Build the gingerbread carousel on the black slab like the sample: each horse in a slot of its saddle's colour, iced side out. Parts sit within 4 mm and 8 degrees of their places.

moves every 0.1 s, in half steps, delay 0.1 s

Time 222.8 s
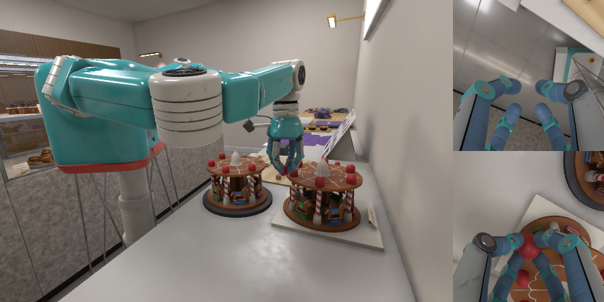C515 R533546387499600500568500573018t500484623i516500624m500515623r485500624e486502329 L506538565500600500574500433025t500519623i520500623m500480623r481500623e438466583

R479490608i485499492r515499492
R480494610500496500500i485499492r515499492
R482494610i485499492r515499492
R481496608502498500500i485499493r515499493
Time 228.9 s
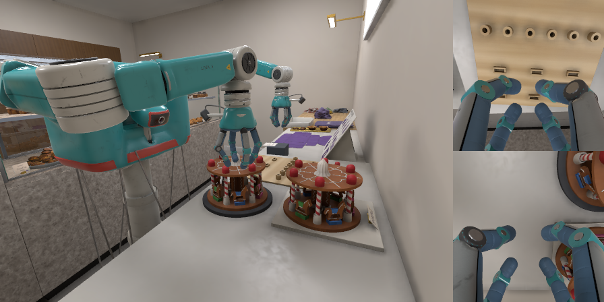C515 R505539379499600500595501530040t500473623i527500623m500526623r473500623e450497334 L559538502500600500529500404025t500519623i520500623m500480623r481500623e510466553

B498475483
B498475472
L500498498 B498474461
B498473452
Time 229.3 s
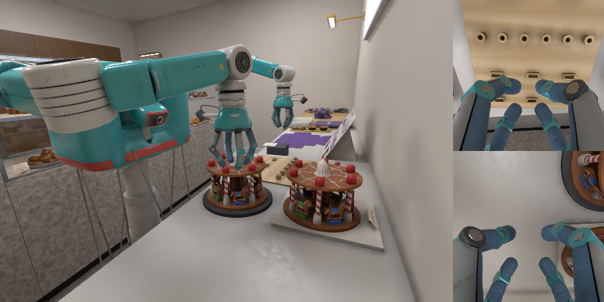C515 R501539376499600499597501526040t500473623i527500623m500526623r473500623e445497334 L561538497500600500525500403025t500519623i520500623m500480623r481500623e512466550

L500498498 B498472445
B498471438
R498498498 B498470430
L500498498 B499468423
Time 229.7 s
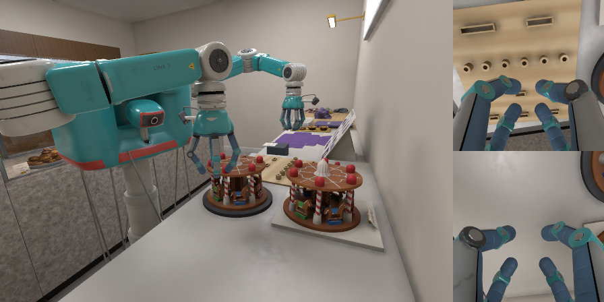C515 R490539366499600499599501512040t500473623i527500623m500526623r473500623e430497332 L566538476500600500510500401025t500519623i520500623m500480623r481500623e525466537

B499467416
B500465413
B500463411
L500498498500502500500 B501461414
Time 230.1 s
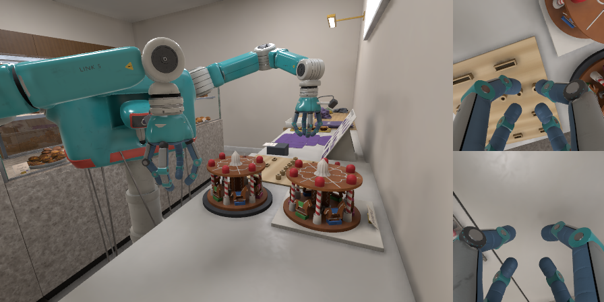C515 R469539352499600500599501488040t500473623i527500623m500526623r473500623e405497333 L569538441500600500487500401025t500519623i520500623m500480623r481500623e543466512

B500458420
R500498500 B500455424
B500453428
B500450427
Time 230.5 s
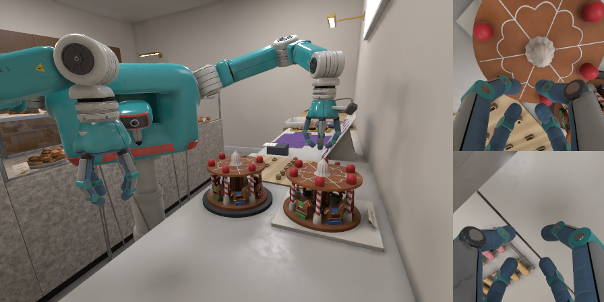C515 R445539341499600500593501464040t500473623i527500623m500526623r473500623e377497339 L565538403500600500462500408026t500519623i520500623m500480623r481500623e557466478

B499448433
B499446439
B499443441
L498496502 B499441445
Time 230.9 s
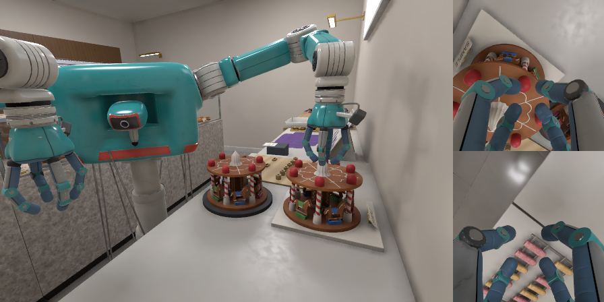C515 R423539337499600500583501444040t500473623i527500623m500526623r473500623e356497350 L553538371500600500442500418026t500519623i520500623m500480623r481500623e562466445

B499439461
B498438469
L506498509 B498436472
L502496508 B498435474
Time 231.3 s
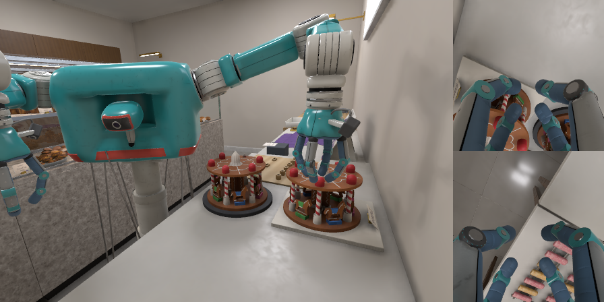C515 R409539335499600500575501434040t500473623i527500623m500526623r473500623e342497360 L543539352500600500432500427026t500519623i520500623m500480623r481500623e561466421

B498433481
L499498496500498500500 B499433497
R507496505 B496432503
L502496508 B486432512
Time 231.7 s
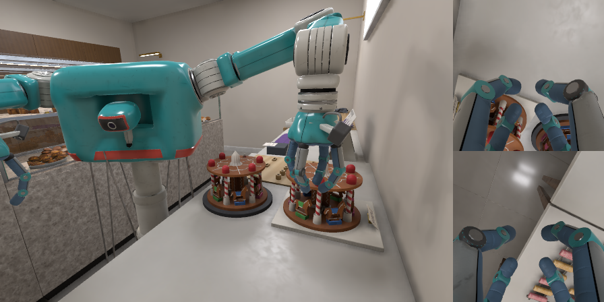C515 R402539335499600501570501429040t500473623i527500623m500526623r473500623e336497365 L536539342500600500427500431026t500519623i520500623m500480623r481500623e559466410

B470434500
B456438486
B446439493
R501496504 B440440498
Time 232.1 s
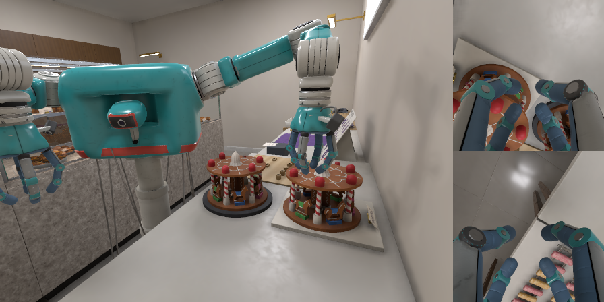C515 R410539348499600501576501435040t500473623i527500623m500526623r473500623e342497369 L543538367500600500434500425026t500519623i520500623m500480623r481500623e560466432

B437442499
B440444498
B447445496
B458446493
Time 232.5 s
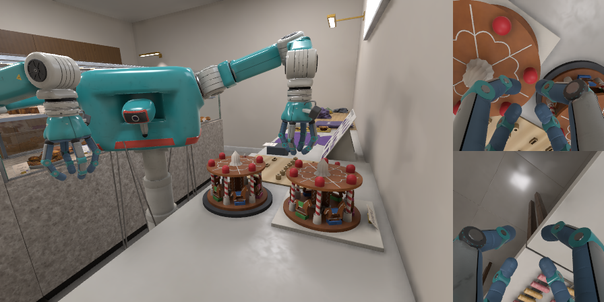C515 R414539373499600500579501439040t500473623i527500623m500526623r473500623e345497390 L546538400500600500438499421026t500519623i520500623m500480623r481500623e559466465

B471447489
hold
hold
hold
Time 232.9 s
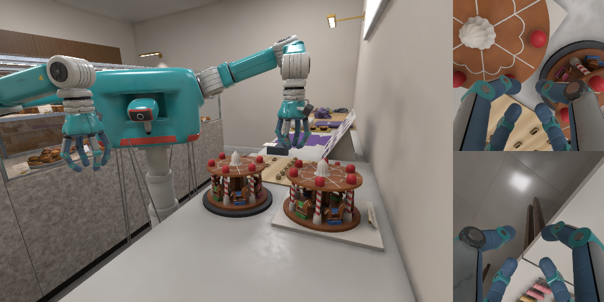C515 R413538382499600500579501439040t500473623i527500623m500526623r473500623e345497400 L545538408499600499438499422026t500519623i520500623m500480623r481500623e558466479

hold
hold
hold
hold
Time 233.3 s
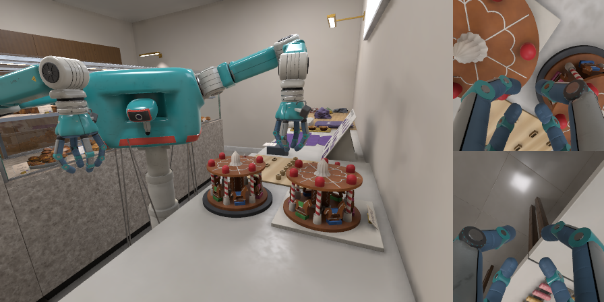C515 R411539382499600500578501438040t500473623i527500623m500526623r473500623e342497402 L543538406500600500437499422026t500519623i520500623m500480623r481500623e558466475

hold
hold
L501496506
L504496509t500506500i506500500m500494500r494500500 B500500499
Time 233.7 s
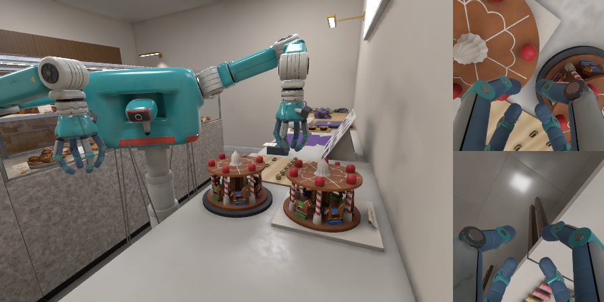C515 R412539381499600500579501438040t500473623i527500623m500526623r473500623e343497402 L544538406500600500437500422026t500519623i520500623m500480623r481500623e558466475

L519498521t500507500i507500500m500493500r492500500
L538502537500498500500
R496498501 L555502550502492498500
L567500570503488495500
